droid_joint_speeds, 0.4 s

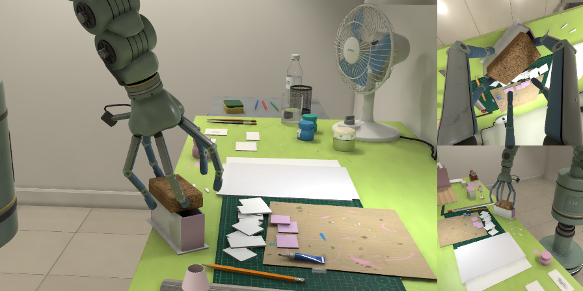R joints 62 15 13 22 3 11 -63, 284 -475 96, 35 -6 -93, 86 -37 35, 110, tips 0 -63 191, 78 -25 191, 36 49 191, -36 49 191, -38 -12 192. Torso joints 113. Camera -274 -1178 455, 64 71 -29, 74 -67 2

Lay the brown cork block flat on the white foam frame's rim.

[0.00, 0.00, 0.00, 0.00, 0.00, 0.00, 0.00, 0.23, 0.000, -0.030, 0.000, 0.055, -0.018, 0.003, 0.026, 0.034, 0.001, -0.026, 0.035, 0.001, -0.099, -0.033, 0.013, 0.000]
